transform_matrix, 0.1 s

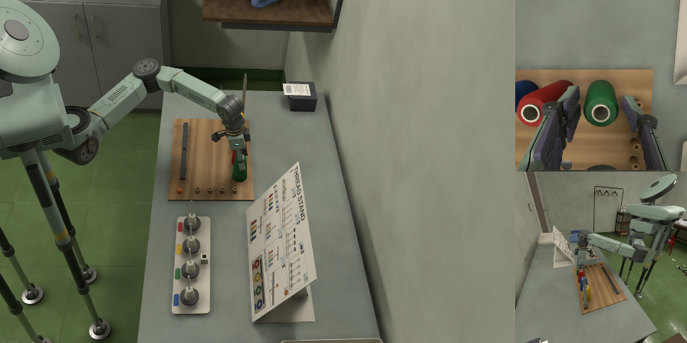R 759 -137 908, 19 -7 -98, -36 -93 0, 56. Base. Camera 230 -1210 2187, 33 58 -74, 91 -41 8
matrix: 0.915 -0.357 0.190 0.759 -0.349 -0.934 -0.073 -0.137 0.204 0.000 -0.979 0.908; gripper: 0.056
base: 0.000 0.000 0.000

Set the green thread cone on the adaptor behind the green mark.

matrix: 0.915 -0.357 0.191 0.759 -0.349 -0.934 -0.073 -0.137 0.205 0.000 -0.979 0.903
